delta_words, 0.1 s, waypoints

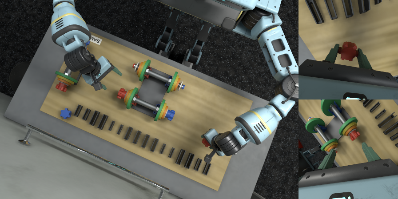R -166 939 194, 38 91 -16, -75 21 -63, 78. L 264 1076 -69, -12 99 -3, -61 -5 79, 53. Base. Camera 1160, -1 99 12, 100 1 0

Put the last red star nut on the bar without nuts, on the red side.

R right 14 up 4 away 1 tipaway 6 cw 18 tipright 6 L left 39 up 19 away 35 ccw 5 tipleft 7 close 10 B500500500
